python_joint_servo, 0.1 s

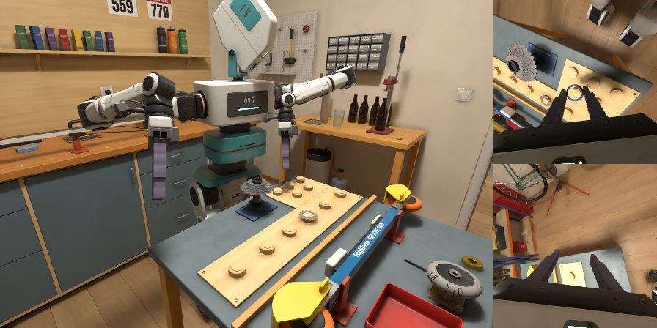R joints 89 83 -71 112 -108 91 -51, 475 -485 202, 43 -25 -87, -86 16 -48, 77. L joints 113 32 -106 141 -103 67 -27, 333 53 105, 32 -21 -92, -60 71 -37, 42. Torso joints 362. Base. Camera 1025 -619 481, -77 53 -36, 57 82 0
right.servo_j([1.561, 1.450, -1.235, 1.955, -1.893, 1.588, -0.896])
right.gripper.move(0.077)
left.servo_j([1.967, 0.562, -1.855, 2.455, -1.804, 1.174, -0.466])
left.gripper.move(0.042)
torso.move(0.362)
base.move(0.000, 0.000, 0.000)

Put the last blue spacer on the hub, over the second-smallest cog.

right.servo_j([1.564, 1.450, -1.233, 1.954, -1.890, 1.591, -0.898])
left.servo_j([1.959, 0.431, -1.784, 2.354, -1.824, 1.140, -0.400])
left.gripper.move(0.033)
torso.move(0.360)
